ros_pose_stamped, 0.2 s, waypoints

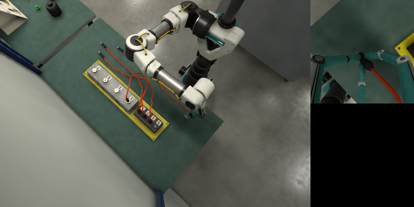R 442 143 139, 16 14 -98, 28 -96 -9, 12, tips 0 -10 197, 12 5 198, -12 6 198. Camera 717 91 1141, -19 -15 -97, -61 79 0
pose: {position: {x: 0.4424, y: 0.1434, z: 0.1391}, orientation: {x: -0.985, y: -0.135, z: -0.090, w: 0.057}}
gripper: {position: 0.0119}
thumb: {thumb_x: 0.0000, thumb_y: -0.0103, thumb_z: 0.1969}
index: {index_x: 0.0120, index_y: 0.0054, index_z: 0.1982}
middle: {middle_x: -0.0123, middle_y: 0.0058, middle_z: 0.1977}

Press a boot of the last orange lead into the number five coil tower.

pose: {position: {x: 0.4864, y: 0.1009, z: 0.1542}, orientation: {x: -0.980, y: -0.171, z: -0.097, w: -0.045}}
gripper: {position: 0.0140}
thumb: {thumb_x: 0.0000, thumb_y: 0.0027, thumb_z: 0.1922}
index: {index_x: -0.0179, index_y: -0.0068, index_z: 0.1842}
middle: {middle_x: 0.0177, middle_y: -0.0063, middle_z: 0.1837}
